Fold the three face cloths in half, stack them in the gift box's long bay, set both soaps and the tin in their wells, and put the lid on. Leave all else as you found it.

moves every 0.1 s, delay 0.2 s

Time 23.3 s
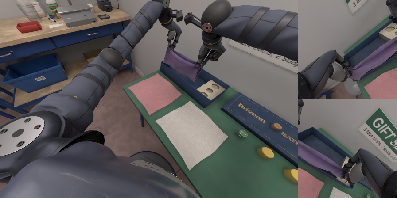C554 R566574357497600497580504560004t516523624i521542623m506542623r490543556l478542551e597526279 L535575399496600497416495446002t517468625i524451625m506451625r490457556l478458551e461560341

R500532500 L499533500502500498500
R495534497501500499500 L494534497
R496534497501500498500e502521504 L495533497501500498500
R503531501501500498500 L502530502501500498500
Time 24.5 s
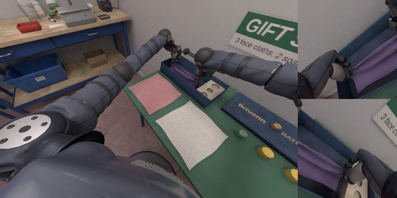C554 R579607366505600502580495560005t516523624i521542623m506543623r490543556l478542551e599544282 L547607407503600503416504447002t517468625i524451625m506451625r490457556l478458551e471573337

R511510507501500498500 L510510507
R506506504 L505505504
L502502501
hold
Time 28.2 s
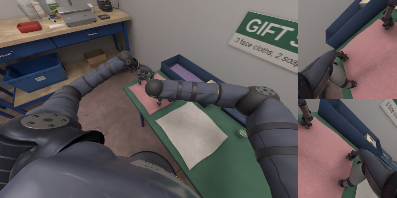C554 R524620334501600501580498560078t515500624i524593625m506593625r490541566l479539560e579562292 L495620376501600502416502446078t515500624i524407625m506407625r490460566l479461560e410590320

Rt500506501i500494501m500495501 Lt500495500i500505500m500504500
R500502500t500507500m500495500 Lt500494500i500506500m500505500
Rt500506500i500494500 L499502500i500507500
R499502499m500495500 Lt500493500i500506500m500505500
Rt500506500i500496500m500495500 L498502499t500493500i500506500m500505500
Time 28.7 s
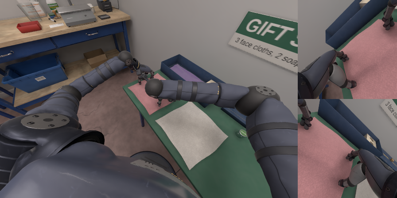C554 R524620334501600501580498560074t515502624i524590626m506591625r490541566l479539560e579562292 L495620376501600502416502446075t515499624i524411625m506408625r490460566l479461560e410590320

R498502499t500507500i500495500m500495500 Lt500493500i500506500m500505500
R498502499i500494500m500495500 L498502499t500493500i500506500m500505500
R499502499t500507501m500495500 L498502499t500493500i500506500m500505500
R499502499t501507501i500495500m500495500 L498502499i500505500m500505500
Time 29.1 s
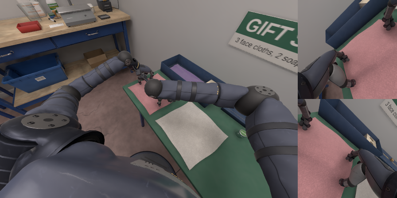C554 R524620334501600501580498560068t514505624i524587625m507588625r490541566l479539560e578562292 L495620375501600501416502446066t515495624i524417625m506411625r490460566l479461560e409590320

R499502498i500495500m500495500 L498502499t500493500i500505500m500505500
R499502498t501505500i500495500m500495500 L498502499i500505500m500505500
R499503499i500495500m500495500 L498502499i499505500m500505500
R499503499t500504500i500495500m499495500 Lt500494500i499505500m500505500
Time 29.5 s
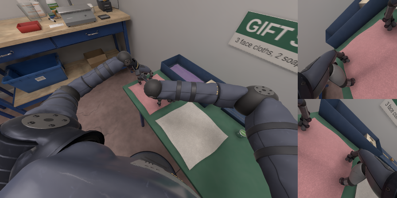C554 R523620333501600501580498560061t515507625i524582625m507584625r490541566l479539560e578562292 L494620375501600501416502446058t515491624i524421625m506414625r490460566l479461560e408590319

R498502499t500505500i500495500m499495500 L498503499i500505500m500505500
Ri500495500m500495500 Li500505500m500505500
R498503499t500505500i500495500m500495500 L498502499t500495501i500505500m500505500
R498503498t501505500i500495500m500494500 L498503499i500505500m500505500
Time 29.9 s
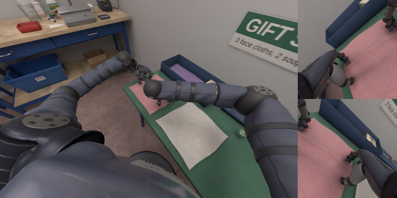C554 R523620333501600501580498559055t515509624i524577625m506582626r490541566l479539560e577562292 L494620375501600502416502446051t515487624i524426625m506417626r490460566l479461560e408589319

Rt501505500i500495500 L498503499t500495500i500505500m500505500
R498503498t501505500i500495500m500494499 L498503499t500495500i500506500m500506500
Rt500505500i500494500m500494499 L498503499t500495500i500506500m500506500
R498503498t500505500i500494500 L498503499t500495500i500507500m500506500
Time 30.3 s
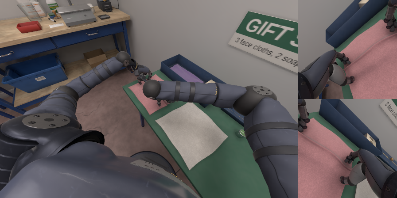C554 R522620332501600501580498559050t515511624i524574626m507579626r490541566l479539560e577562293 L493620374501600502416502446045t515485625i524430626m507421626r490460566l479461560e407589319

Rt500506500i500493500m500495500 L498503499t500494500i500507500m500506500
R498503499i500493499m500495500 L497503499t500494499i499508499m500506499
R498503499t500506500i499492499m500495500 Lt500494499i499509499m500507499
R498503498i499492499m499494500 L498503499t500493499i499509499m499507499
